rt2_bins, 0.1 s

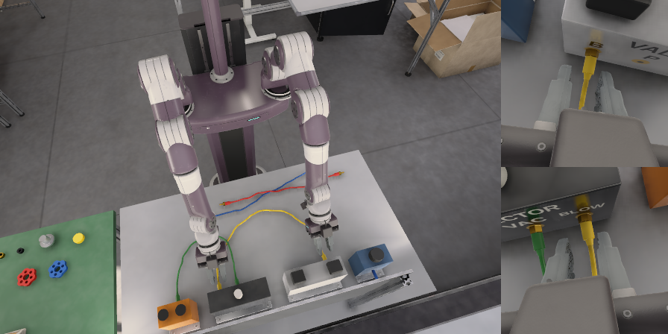R 607 -170 80, 58 -2 -82, -3 -100 0, 28. L 601 199 80, 58 3 -81, 6 -100 1, 28. Base. Camera 821 -66 1073, -52 8 -85, 24 97 -5

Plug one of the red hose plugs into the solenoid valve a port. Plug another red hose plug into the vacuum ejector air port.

0 112 133 133 128 128 107 163 112 135 133 128 128 148 165 128 128 128
